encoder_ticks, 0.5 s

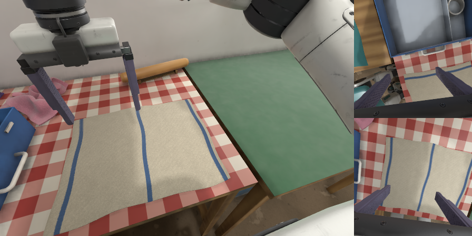R joints 113 3 -88 74 -69 99 -107, 438 40 162, 0 0 -100, 0 -100 0, 128. L joints 132 60 -103 119 120 -101 -37, 345 255 163, 0 0 -100, 99 -12 0, 128. Torso joints 200. Base. Head -19 45. Camera 147 -26 391, 67 -23 -71, -33 -95 0
3332,2082,1050,2891,1266,3177,834,128,3548,2726,879,3401,3409,903,1623,128,200,0,0,2048,1832,2559

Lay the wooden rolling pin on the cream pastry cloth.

3316,2162,1038,2927,1223,3114,901,121,3547,2715,883,3407,3415,911,1644,110,200,0,0,2048,1832,2559
